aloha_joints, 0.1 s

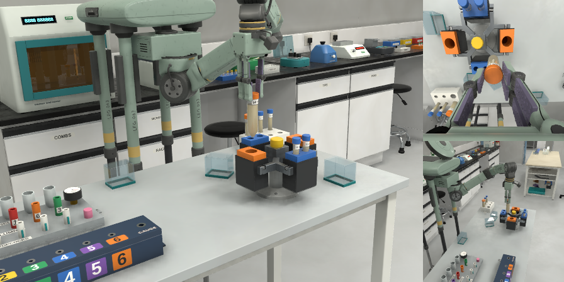R joints -35 119 76 78 63 109 -50, 735 -92 1070, -2 0 -100, -3 -100 0, 30. Torso joints 592. Base. Camera 1645 -843 1302, -79 54 -29, 57 82 -4
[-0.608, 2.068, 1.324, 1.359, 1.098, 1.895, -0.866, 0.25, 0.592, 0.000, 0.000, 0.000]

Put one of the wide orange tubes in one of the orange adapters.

[-0.460, 2.063, 1.403, 1.201, 1.149, 1.888, -0.850, 0.16, 0.592, 0.000, 0.000, 0.000]
